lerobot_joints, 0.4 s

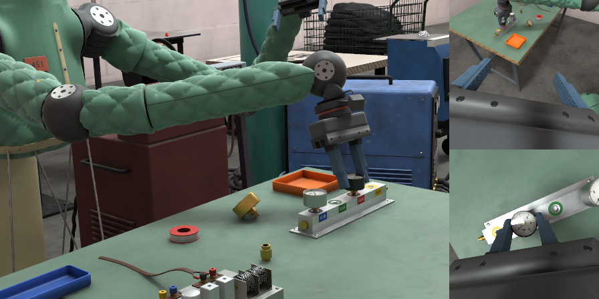R joints 78 14 -64 52 -131 86 51, 1113 -123 914, 35 -13 -93, -32 -95 1, 41. L joints 42 47 -3 112 99 -87 144, 731 346 1167, 36 -79 -49, -93 -29 -21, 110. Torso joints 595. Camera 1709 -1352 1316, -57 79 -24, 82 58 -4
{"right_j1.pos": 77.7, "right_j2.pos": 14.2, "right_j3.pos": -64.2, "right_j4.pos": 52.2, "right_j5.pos": -131.3, "right_j6.pos": 85.7, "right_j7.pos": 51.1, "right_grip.pos": 37, "left_j1.pos": 42.2, "left_j2.pos": 47.0, "left_j3.pos": -3.0, "left_j4.pos": 111.9, "left_j5.pos": 99.1, "left_j6.pos": -86.9, "left_j7.pos": 144.0, "left_grip.pos": 100, "t1.pos": 594.9}

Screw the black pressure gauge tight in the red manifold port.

{"right_j1.pos": 80.1, "right_j2.pos": 7.4, "right_j3.pos": -64.8, "right_j4.pos": 41.0, "right_j5.pos": -136.7, "right_j6.pos": 94.1, "right_j7.pos": 80.3, "right_grip.pos": 28, "left_j1.pos": 42.2, "left_j2.pos": 47.0, "left_j3.pos": -3.0, "left_j4.pos": 112.0, "left_j5.pos": 99.0, "left_j6.pos": -86.9, "left_j7.pos": 144.0, "left_grip.pos": 100, "t1.pos": 595.0}
